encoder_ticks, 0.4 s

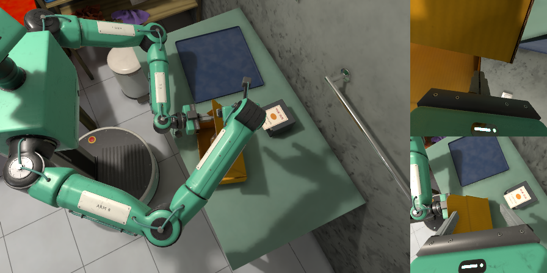R joints 86 30 -70 78 -76 85 -41, 687 -89 295, -2 50 -87, 100 0 -2, 100. L joints 62 14 -96 103 -20 -95 98, 631 -28 130, 99 7 -15, -8 100 -3, 1. Torso joints 613. Base. Camera 530 -508 1187, 5 35 -93, 99 -14 0
3025,2391,1250,2934,1179,3014,1578,100,2759,2204,955,3219,1821,964,3167,1,613,0,0,2048

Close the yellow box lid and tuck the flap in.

2988,2410,1244,2972,1207,3023,1612,91,2759,2203,955,3217,1821,963,3166,3,613,0,0,2048
